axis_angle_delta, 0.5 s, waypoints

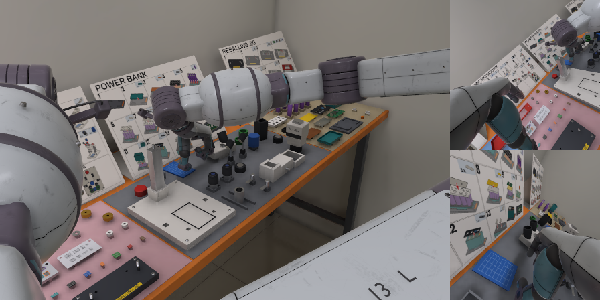R 863 -40 32, 0 0 -100, 10 -99 0, 33, tips 23 21 138, 23 95 140, 9 54 93. L 725 419 224, 0 0 -100, -94 34 0, 119, tips 22 14 152, 30 -130 154, 6 -130 154. Base. Camera 129 645 608, 59 -66 -47, -75 -66 -2

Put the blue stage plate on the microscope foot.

right position: 0.6 0.3 0.1; rotation: -0.01 0.00 1.00 28.5; gripper: 3.3; thumb: -0.1 0.0 0.0; index: 0.0 0.0 0.0; middle: 0.0 0.0 0.0
left position: 0.0 0.0 0.0
base: 0.0 0.0 0.0
